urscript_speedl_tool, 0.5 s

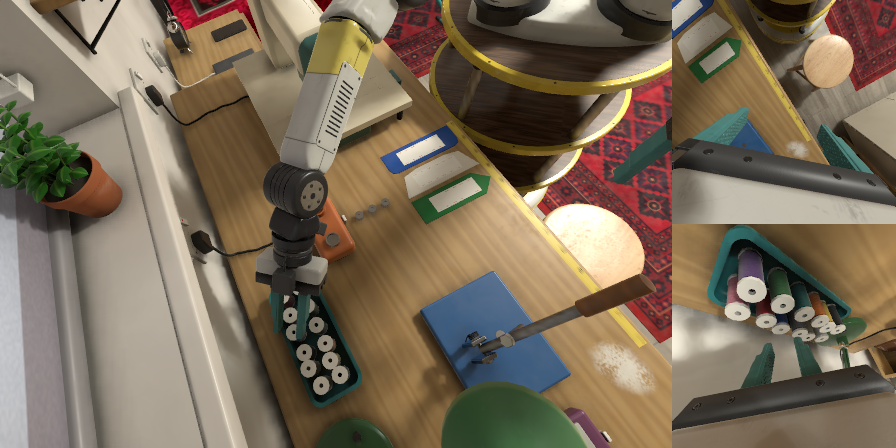R -150 587 57, -17 71 -69, 97 0 -24, 33. L 415 414 221, 0 100 0, 95 0 -32, 110. Camera 686, -10 91 40, 99 11 0

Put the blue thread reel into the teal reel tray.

speedl(in_tool([-0.004, 0.051, -0.197, -0.01, -0.01, -0.01]), a=5) # right
rq_move(26) # right
speedl(in_tool([0.001, 0.001, 0.000, 0.00, 0.00, 0.00]), a=5) # left
rq_move(0) # left
